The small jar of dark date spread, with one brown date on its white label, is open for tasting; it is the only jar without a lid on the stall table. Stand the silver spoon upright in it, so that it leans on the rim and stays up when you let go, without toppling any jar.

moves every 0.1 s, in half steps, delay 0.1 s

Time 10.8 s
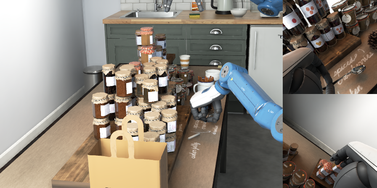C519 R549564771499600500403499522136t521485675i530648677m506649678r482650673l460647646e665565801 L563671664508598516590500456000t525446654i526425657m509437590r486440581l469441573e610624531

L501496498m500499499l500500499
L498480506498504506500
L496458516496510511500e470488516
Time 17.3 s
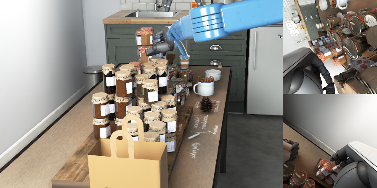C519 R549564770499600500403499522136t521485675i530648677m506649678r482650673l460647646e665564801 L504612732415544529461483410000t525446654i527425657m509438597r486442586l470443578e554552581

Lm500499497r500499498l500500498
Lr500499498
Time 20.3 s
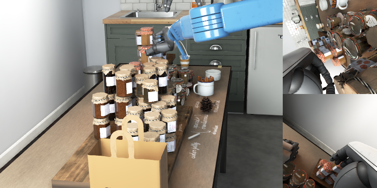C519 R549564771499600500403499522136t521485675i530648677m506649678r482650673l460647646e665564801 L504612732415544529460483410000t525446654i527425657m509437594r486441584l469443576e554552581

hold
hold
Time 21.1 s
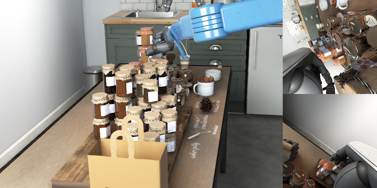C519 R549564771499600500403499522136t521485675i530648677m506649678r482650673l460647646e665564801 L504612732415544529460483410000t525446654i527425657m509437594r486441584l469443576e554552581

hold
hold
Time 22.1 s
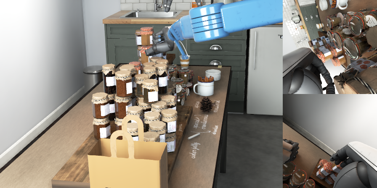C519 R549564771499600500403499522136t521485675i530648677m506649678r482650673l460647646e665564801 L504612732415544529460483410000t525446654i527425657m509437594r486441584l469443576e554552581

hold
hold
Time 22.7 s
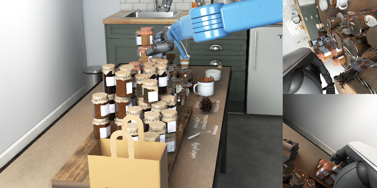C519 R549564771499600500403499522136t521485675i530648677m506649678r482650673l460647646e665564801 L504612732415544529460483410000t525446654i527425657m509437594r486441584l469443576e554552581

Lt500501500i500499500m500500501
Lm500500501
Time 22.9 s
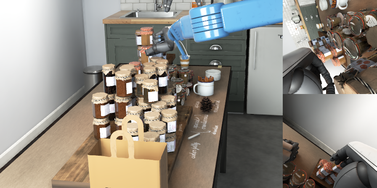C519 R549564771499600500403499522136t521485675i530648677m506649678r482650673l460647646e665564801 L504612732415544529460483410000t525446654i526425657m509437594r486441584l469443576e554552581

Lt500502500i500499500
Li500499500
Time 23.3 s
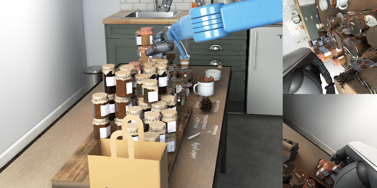C519 R549564771499600500403499522136t521485675i530648677m506649678r482650673l460647646e665564801 L504612732415544529460483410000t525448654i527424657m509437595r486441584l469443576e554552581

Lt500509500i498489499m500502505r500499505l500500504
Lt499510500i498488499m500502506r500500505l500500504
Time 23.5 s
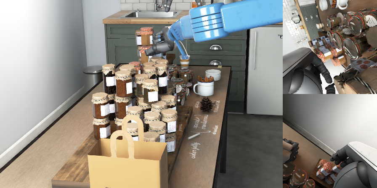C519 R549564771499600500403499522136t521485675i530648677m506649678r482650673l460647646e665564801 L504612732415544529460483410001t525451654i526420657m509437595r486441584l469443577e554552581

Lt499509500i498490500m500502505r499499504l500499504
Lt499505500m500500503r499500503l500500502
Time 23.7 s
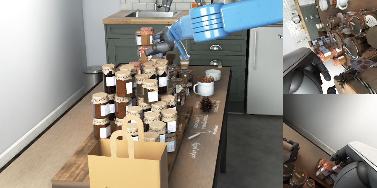C519 R549564771499600500403499522136t521485675i530648677m506649678r482650673l460647646e665564801 L504612732415544529460483410010t524457654i525412656m509439600r486441588l469443580e554552581

Lt500501500i500498500m499499504r500500503l501500502
Lt501499500r500501502
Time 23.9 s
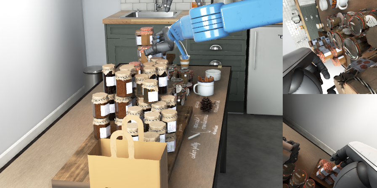C519 R549564771499600500403499522136t521485675i530648677m506649678r482650673l460647646e665564801 L504612732415544529460483410018t524462654i524407656m509440602r485441590l469443582e554552581

Ll501501501
L503496497r500501501l500501501
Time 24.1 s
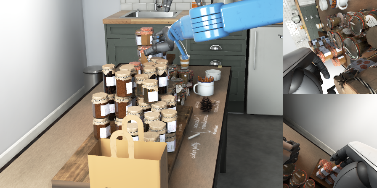C519 R549564771499600500403499522136t521485675i530648677m506649678r482650673l460647646e665564801 L504612732415544529460483410018t524461654i524406656m509439605r486441592l469443583e554552581

Lr500501501
L504496495r500501501l501501501
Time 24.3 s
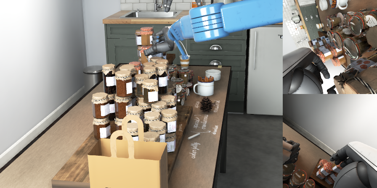C519 R549564771499600500403499522136t521485675i530648677m506649678r482650673l460647646e665564801 L504612732415544529460483410017t524461654i524406656m508439605r486442593l469444583e554552581

L506496496
L510492495l501500501
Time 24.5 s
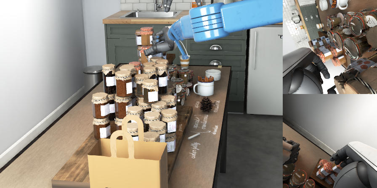C519 R549564771499600500403499522136t521485675i530648677m506649678r482650673l460647646e665564801 L504612732415544529460483410017t525461654i524406656m508439605r486443593l470445584e554552581

L516486493
L525472486
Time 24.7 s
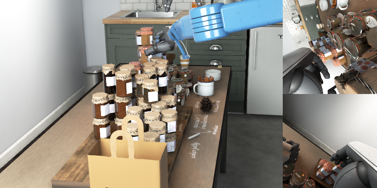C519 R549564771499600500403499522136t521485675i530648677m506649678r482650673l460647646e665564801 L505611732415544529460484410017t525461654i524406656m508439605r486443594l470445584e554552581

L535462481
L543446476e493466484
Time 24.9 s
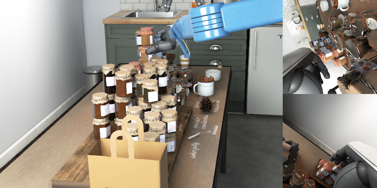C519 R549564771499600500403500522136t521485675i530648677m506649678r482650673l460647646e665564801 L507609731415544529460484410017t525461654i525406656m508439605r486443594l470444585e554551579

L551436468
L556428461
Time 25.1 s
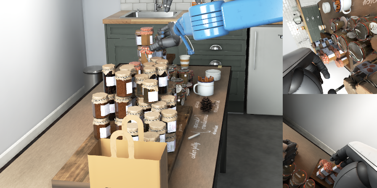C519 R549564771499600500403500522136t521485675i530648677m506649678r482650673l460647646e665564801 L512602728415543530460484410017t525461654i525406656m508439605r486443594l470444585e553546574

L560428455
L557432451
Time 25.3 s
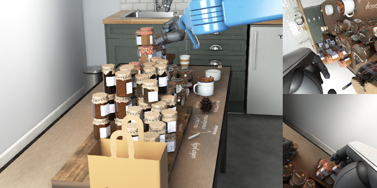C519 R549564771499600500403499522136t521485675i530648677m506649678r482650673l460647646e665564801 L517597725415543530460484410017t525461654i525406656m508439605r486443594l470444585e552544572

L555440451
L546456458
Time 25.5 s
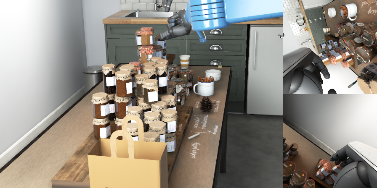C519 R549564771499600500403499522136t521485675i530648677m506649678r482650673l460647646e665564801 L523590720415543530460484410017t525461654i525406656m508439605r486443594l470444585e552541567

L536470469
L520484482
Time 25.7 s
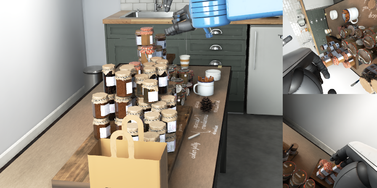C519 R549564771499600500403499522136t521485675i530648677m506649678r482650673l460647646e665565801 L528585716415543530460484410017t525461654i525406656m508439605r486443594l470444585e552538563

hold
hold
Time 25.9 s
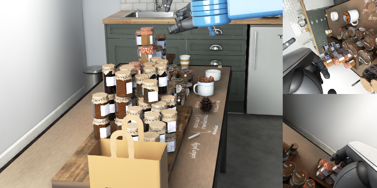C519 R549564771499600500403499522136t521485675i530648677m506649678r482650673l460647646e665565801 L530584714415544530460484410017t525461654i525406656m508439605r486443594l470444585e552537562

hold
L503498497
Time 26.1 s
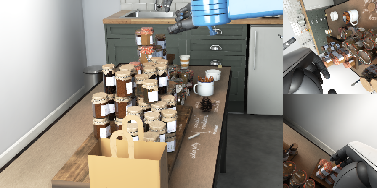C519 R549564771499600500403499522136t521485675i530648677m506649678r482650673l460647646e665565801 L530584714415544529460483410017t525461654i525406656m508439605r486443594l470444585e552537562

hold
hold
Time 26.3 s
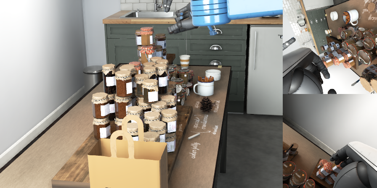C519 R549564771499600500403500522136t521485675i530648677m506649678r482650673l460647646e665564801 L530584714415544529460483410017t525461654i525406656m508439605r486443594l470444585e552537562

hold
hold
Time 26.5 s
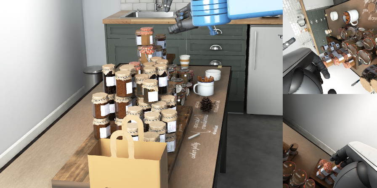C519 R549564771499600500403499522136t521485675i530648677m506649678r482650673l460647646e665564801 L530584714415544529460483410017t525461654i525406656m508439605r486443594l470444585e552537562

hold
hold
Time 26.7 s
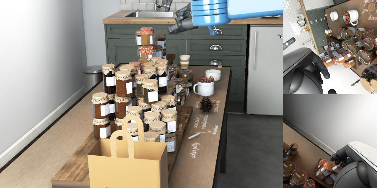C519 R549564771499600500403499522136t521485675i530648677m506649678r482650673l460647646e665564801 L530584714415544529460483410017t525461654i525406656m508439605r486443594l470444585e552537562

hold
hold
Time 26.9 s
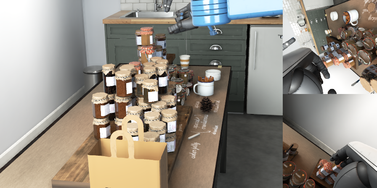C519 R549564771499600500403499522136t521485675i530648677m506649678r482650673l460647646e665564801 L530584714415544529460483410017t525461654i525406656m508439605r486443594l470444585e552537562

hold
hold
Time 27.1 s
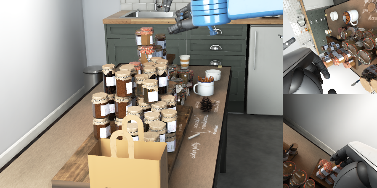C519 R549564771499600500403499522136t521485675i530648677m506649678r482650673l460647646e665564801 L530584714415544529460483410017t525461654i525406656m508439605r486443594l470444585e552537562

hold
hold
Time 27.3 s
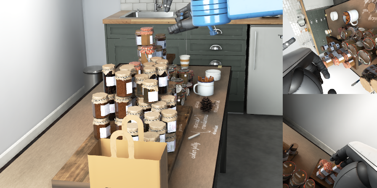C519 R549564771499600500403499522136t521485675i530648677m506649678r482650673l460647646e665564801 L530584714415544529460483410017t525461654i525406656m508439605r486443594l470444585e552537562

done
